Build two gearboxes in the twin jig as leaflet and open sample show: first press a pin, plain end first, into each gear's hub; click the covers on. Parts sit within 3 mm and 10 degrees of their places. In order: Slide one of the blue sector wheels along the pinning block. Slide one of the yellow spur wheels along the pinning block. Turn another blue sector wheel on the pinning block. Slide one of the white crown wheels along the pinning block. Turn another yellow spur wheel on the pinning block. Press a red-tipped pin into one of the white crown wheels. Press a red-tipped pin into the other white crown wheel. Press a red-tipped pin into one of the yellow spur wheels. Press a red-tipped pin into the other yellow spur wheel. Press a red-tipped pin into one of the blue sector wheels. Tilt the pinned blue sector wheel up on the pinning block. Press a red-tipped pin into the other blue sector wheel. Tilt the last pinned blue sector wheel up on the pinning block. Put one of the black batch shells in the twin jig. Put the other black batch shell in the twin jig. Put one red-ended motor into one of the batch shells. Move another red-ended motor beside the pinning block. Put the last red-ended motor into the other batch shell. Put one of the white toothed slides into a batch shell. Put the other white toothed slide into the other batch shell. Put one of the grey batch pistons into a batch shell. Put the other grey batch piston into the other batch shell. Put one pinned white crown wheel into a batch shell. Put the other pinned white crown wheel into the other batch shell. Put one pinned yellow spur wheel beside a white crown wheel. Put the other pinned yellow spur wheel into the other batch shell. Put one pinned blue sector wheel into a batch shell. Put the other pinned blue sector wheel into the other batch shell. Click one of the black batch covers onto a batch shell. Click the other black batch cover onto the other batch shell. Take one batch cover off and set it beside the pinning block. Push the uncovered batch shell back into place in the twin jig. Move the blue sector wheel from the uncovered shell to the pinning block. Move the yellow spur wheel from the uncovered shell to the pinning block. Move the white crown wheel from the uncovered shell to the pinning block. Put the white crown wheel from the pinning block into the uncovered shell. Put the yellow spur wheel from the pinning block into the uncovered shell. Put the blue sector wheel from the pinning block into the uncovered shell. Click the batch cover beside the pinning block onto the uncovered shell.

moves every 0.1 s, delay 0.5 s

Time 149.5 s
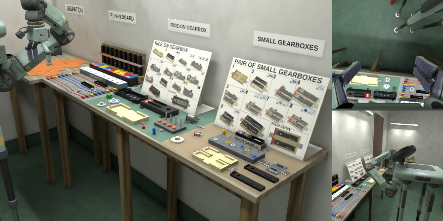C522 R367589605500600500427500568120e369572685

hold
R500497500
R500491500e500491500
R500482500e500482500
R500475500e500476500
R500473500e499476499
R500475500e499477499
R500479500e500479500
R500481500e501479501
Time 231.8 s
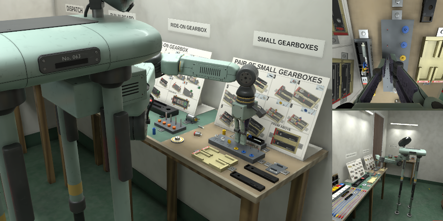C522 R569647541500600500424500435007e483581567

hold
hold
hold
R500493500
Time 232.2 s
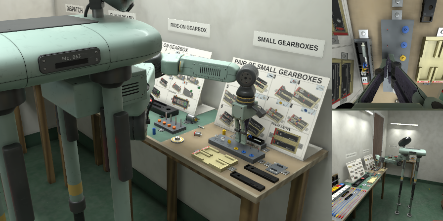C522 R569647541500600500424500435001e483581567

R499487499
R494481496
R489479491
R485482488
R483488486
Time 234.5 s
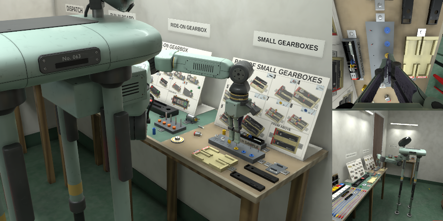C522 R561643535499600499424499435000e477578567

R500491499501500499500
R500484500
R499483500
R499489500
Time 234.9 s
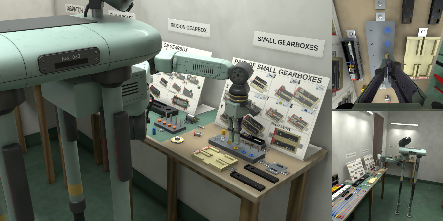C522 R562643535499600499424499435000e478579567

hold
hold
hold
hold
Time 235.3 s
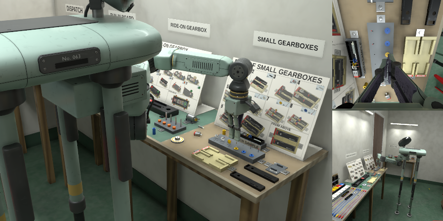C522 R561638534500600500424500435000e477576566

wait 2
R501507500
R501513500501500499500
R500514500
R500511500
R500508500
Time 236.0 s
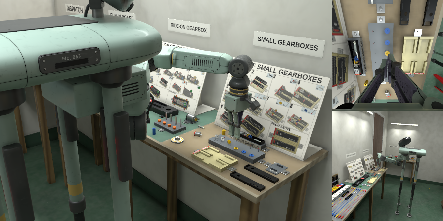C522 R561637534500600500424500435000e477575566

R500506500
R500503500
hold
hold
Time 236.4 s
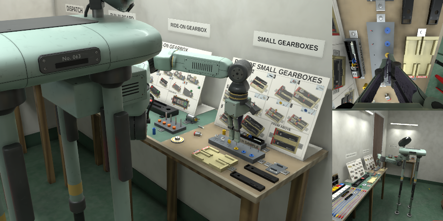C522 R561642534501600501424501435000e477578567

R501501500499500500500
R501503501499500501500
R501505501499500501500
R500505500
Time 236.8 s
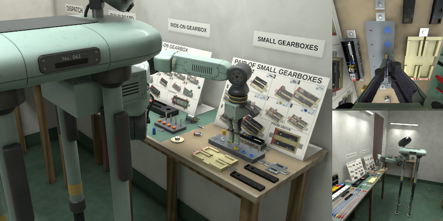C522 R561644534501600501424501435000e477578567

R500504500
hold
hold
hold
R500503500
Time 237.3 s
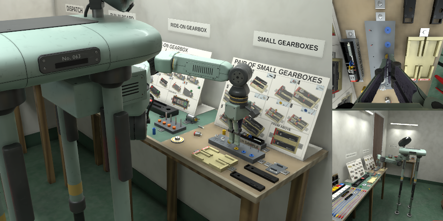C522 R562645535500600500424500435000e478579567

R500506500
R500508500
R500508500
hold
R500506500
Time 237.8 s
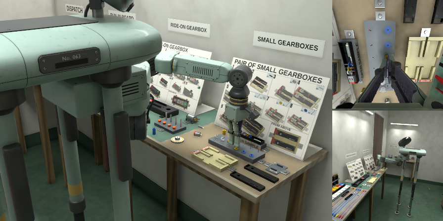C522 R562646535500600500424500435000e478580567

hold
hold
R500500500
R500493500
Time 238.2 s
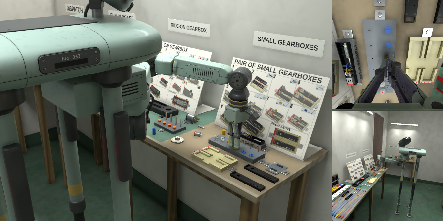C522 R562647535500600500424500435000e478581567

R500489500
R500488500501500501500
R502493501507500506500
R504496501514500512500
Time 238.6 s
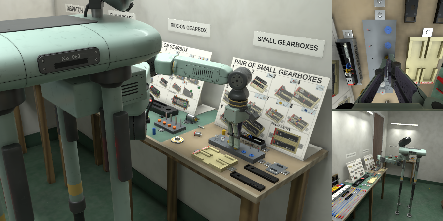C522 R562647535500600500424500435000e478581567

R506499501520500517500
R506500502523500519500
R507502502524500520500
R507503502525500520500
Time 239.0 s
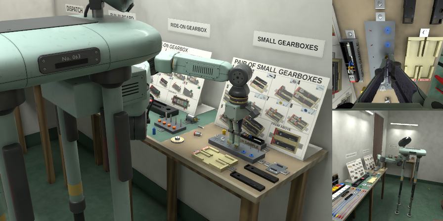C522 R562644535499600501424500435000e480577566

R506505500525500520500
R505506498522501518500
R503506498513501511500
R501504499505500504500
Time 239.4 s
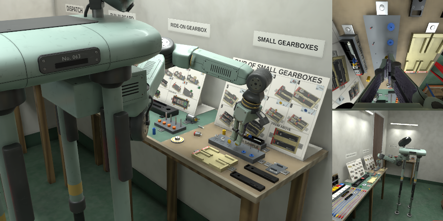C522 R564643535475592529424499435000e504568557

R499502500
R500501500500500500510
R500501500500500500508
hold
